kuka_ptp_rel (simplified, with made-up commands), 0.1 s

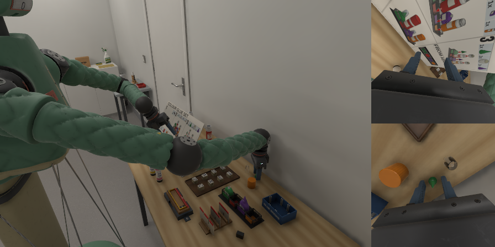R joints 68 14 -88 50 -105 73 -129, 976 -75 14, 0 0 -100, 23 97 0, 40. L joints 47 54 -73 137 -150 83 143, 582 169 181, 50 -7 -86, 77 -41 48, 60. Torso joints 810. Base. Camera 500 -892 756, 15 89 -44, 98 -20 -7

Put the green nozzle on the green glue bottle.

R: PTP_REL {A1 -0.03, A2 0.11, A3 -0.08, A4 0.31, A5 -0.27, A6 -0.32, A7 0.29}
R: GRIP(13.9)
